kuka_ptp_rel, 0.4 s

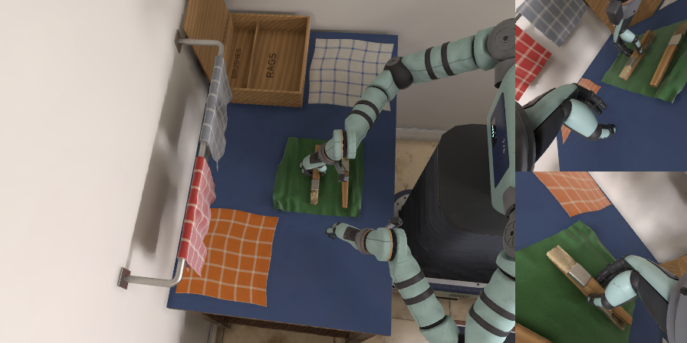R joints 56 18 -52 87 56 -105 96, 520 -7 26, -14 0 -99, 99 -1 -14, 20, tips 13 22 105, 18 55 105, 3 55 105. L joints 22 54 -28 131 56 -83 61, 432 197 82, 8 -4 -100, -94 34 -9, 30, tips 13 -18 104, 18 -61 105, 3 -61 105. Torso joints 235. Base. Camera 506 538 1364, 13 -37 -92, -99 -12 -9

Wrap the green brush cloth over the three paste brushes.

R: GRIP(34.1)
R: SET_thumb({thumb_x -0.3, thumb_y -6.6, thumb_z 0.3})
R: SET_index({index_x 0.0, index_y 8.3, index_z 0.2})
R: SET_middle({middle_x 0.0, middle_y 7.0, middle_z 0.1})
L: GRIP(30.2)
